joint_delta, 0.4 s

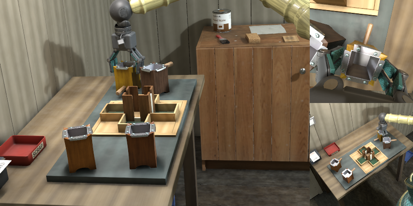R joints 139 62 30 86 -68 -78 -52, 737 -624 104, 0 0 -100, 89 -46 0, 98. Torso joints 519. Camera 775 1277 727, -7 -92 -38, -99 10 -8

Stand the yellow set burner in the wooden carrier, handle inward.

R501500500500500499500470
